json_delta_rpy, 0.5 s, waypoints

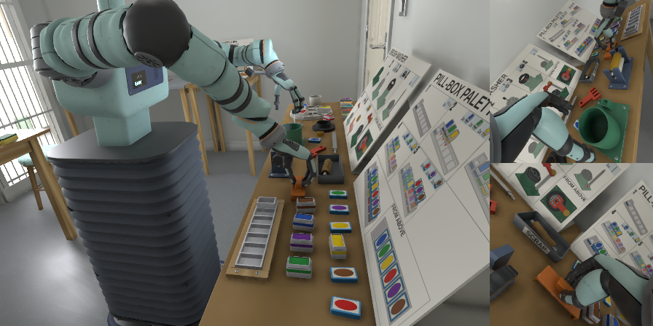R 521 -124 32, 0 0 -100, 100 -1 0, 10, tips 13 29 104, 18 51 105, 3 51 105. L 459 204 121, 0 0 -100, -87 49 0, 70, tips 12 2 104, 18 -81 106, 4 -80 105. Base. Camera 586 -771 386, -26 87 -42, 97 24 -11

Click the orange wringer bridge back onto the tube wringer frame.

{"right": {"position": {"x": -0.2, "y": -0.1, "z": 30.3}, "grip": 0.00, "thumb": {"thumb_x": 0.9, "thumb_y": 10.3, "thumb_z": -3.0}, "index": {"index_x": -0.4, "index_y": -6.1, "index_z": -2.1}, "middle": {"middle_x": 0.1, "middle_y": -3.6, "middle_z": -1.2}}, "left": {"position": {"x": -0.2, "y": 0.1, "z": 0.1}, "thumb": {"thumb_x": 0.1, "thumb_y": -0.7, "thumb_z": 0.0}, "index": {"index_x": 0.0, "index_y": 0.8, "index_z": 0.0}, "middle": {"middle_x": 0.0, "middle_y": 0.4, "middle_z": 0.0}}, "base": {"forward": 0.0, "left": 0.1, "turn_left": 0.0}}
